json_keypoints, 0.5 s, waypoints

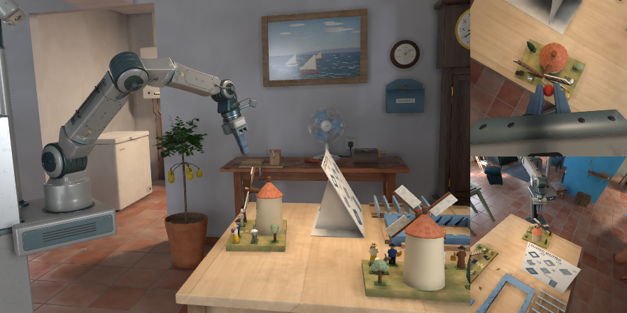R 613 -239 1130, 31 -9 -95, -27 -96 0, 17. Base. Camera -354 -1490 1347, 59 80 -15, 80 -60 -4
{"arm": {"points": [575.3, -229.2, 1243.3, 617.9, -221.8, 1129.8, 608.1, -257.2, 1129.8]}, "base": [0.0, 0.0, 0.000]}

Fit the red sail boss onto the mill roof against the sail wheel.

{"arm": {"points": [589.0, -207.9, 1211.4, 595.8, -210.2, 1091.2, 601.1, -229.4, 1093.6]}, "base": [-0.1, 0.0, 0.000]}
